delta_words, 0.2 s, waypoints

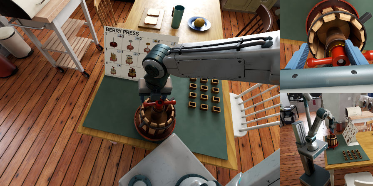R 52 496 247, 1 100 0, 100 -1 2, 71. Base. Head 52 61. Camera 764, 0 87 49, 100 0 0

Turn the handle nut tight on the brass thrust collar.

R left 6 near 4 tipaway 0 close 5
